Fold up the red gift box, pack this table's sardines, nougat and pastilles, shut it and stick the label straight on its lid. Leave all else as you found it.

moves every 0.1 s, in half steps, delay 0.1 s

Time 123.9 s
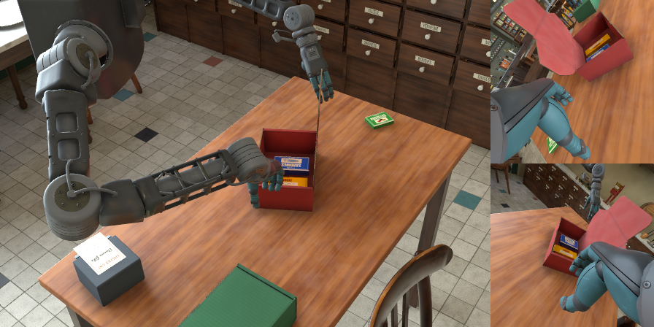C540 R496741504500600500540500592052t515514624i521581625m504580625r487581621e410685441 L549750629523597507476499597090t515506625i521401626m504400626r487400622e463691697

L606512481502488492500
L606512481502490492500
L607512480502490492500
L607512480502490492500
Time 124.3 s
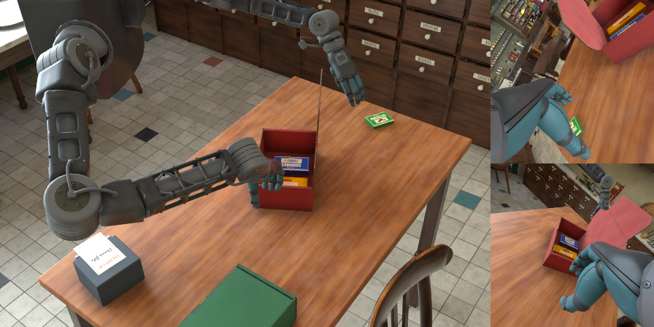C540 R496741504500600500540500592052t515514624i521581625m504580625r487581621e410685441 L571752625528596510469499595090t515506625i521401626m504400626r487400622e475695681

L602518479502490492500
L576544484501492494500
L546568490
L518556495501498497500
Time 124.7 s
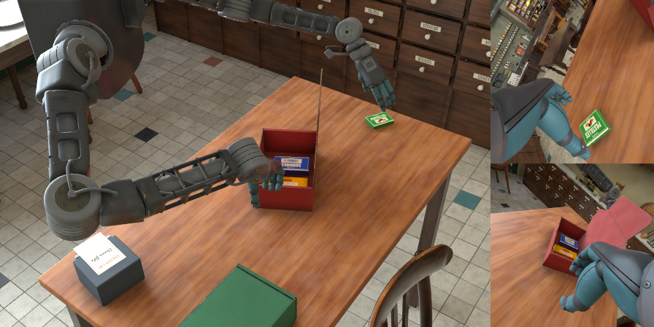C540 R496741504500600500540500592052t515514624i521581625m504580625r487581621e410685441 L590759622530594512463500593090t515506625i521401626m504400626r487400622e485696662

hold
hold
L501500502
hold
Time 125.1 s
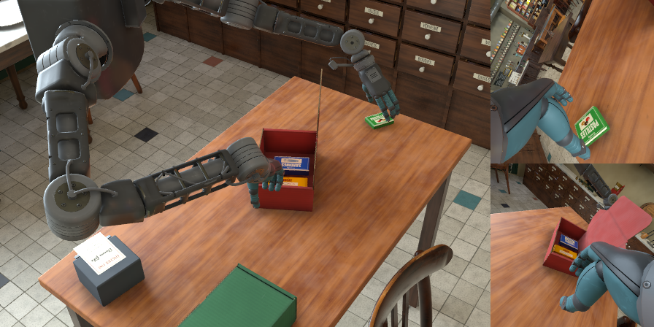C540 R496741504500600500540500592052t515514624i521581625m504580625r487581621e410685441 L591764622532594513462500593090t515506625i521401626m504400626r487400622e486697660

hold
hold
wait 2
L501498502
hold
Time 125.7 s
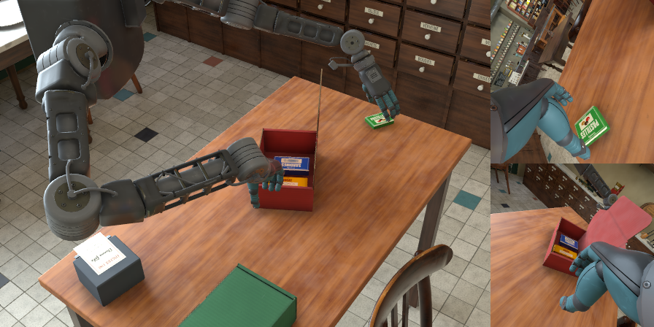C540 R496741504500600500540500592052t515514624i521581625m504580625r487581621e410685441 L591764622532594513462500593090t515506625i521401626m504400626r487400622e486697660

hold
hold
L501528502t500495500i500505500m500505500r500506500
L504556502t500489500i500511500m500511500r500512500
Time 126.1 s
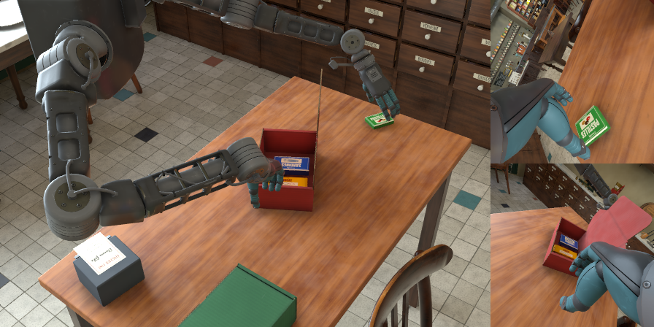C540 R496741504500600500540500592052t515514624i521581625m504580625r487581621e410685441 L592765623532594513462500593088t515505625i521402626m504401626r487401622e486697659

L503564501t500489500i500511500m500511500r500512500
L503550501t500490500i500510500m500511500r500512500
L501528502t500490500i500511500m500512500r500512500
L500510500t500490500i500511500m500512500r500512500
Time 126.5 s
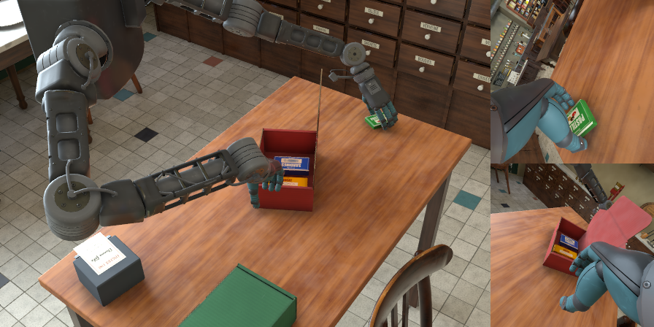C540 R496741504500600500540500592052t515514624i521581625m504580625r487581621e410685441 L592775622532594512462501592061t515492625i521415626m504416626r487418622e488697649

Lt500491500i500511500m500511500r500505500
Lt500501500i500511500m500501500r500505500
Lt500497500i500500499m500502499r500500499
Lt500491498i500500499m500503498
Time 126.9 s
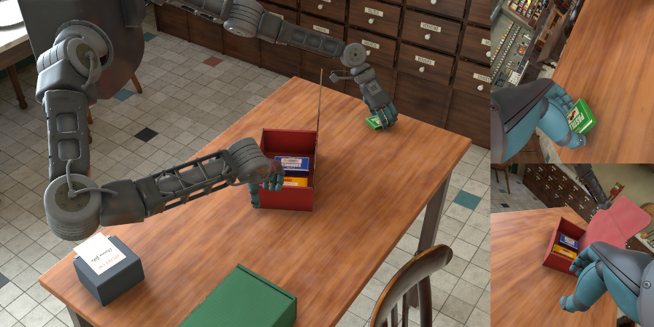C540 R496741504500600500540500592052t515514624i521581625m504580625r487581621e410685441 L593775622532594512462502592053t516489625i521420626m504421626r487425622e488697649

Lt500485498i500502499m500505498r500499500
Lt500488498i500505500
Lt499487499i501509500m500510499r500503501
hold
Lm500511499r500503500
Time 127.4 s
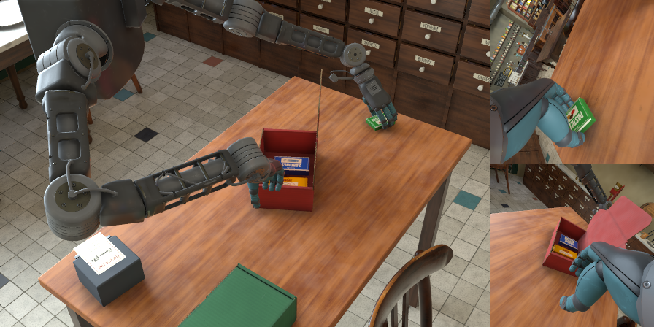C540 R496741504500600500540500592052t515514624i521581625m504580625r487581621e410685441 L593775622532594512462501592050t516485624i521419625m504421626r487426622e488697649

L496502505m501510498
L496474505
L496442505
L493410505t499485498i500506500e485486581
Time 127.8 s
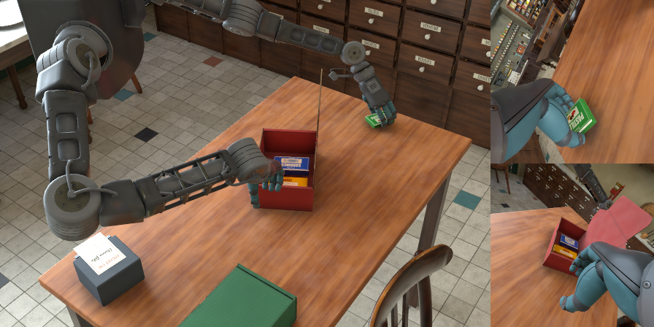C540 R496741504500600500540500592052t515514624i521581625m504580625r487581621e410685441 L592770623532594513462500592050t515487625i521421625m504422626r487427622e487698655

L480402506501500502500
L448422509501504504500
L415452514499508506500
L396474518497510507500
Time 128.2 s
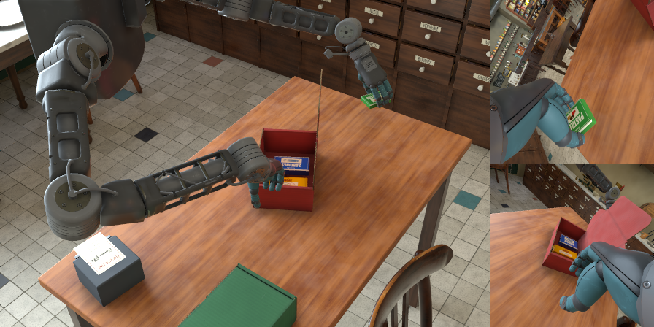C540 R496741504500600500540500592052t515514624i521581625m504580625r487581621e410685441 L582754624530595512465499594050t515487625i521421626m504422626r487426622e480695675

L392482519498510508500
L392488519498510508500
L392488516498512508500e441474577
L392488516498512508500
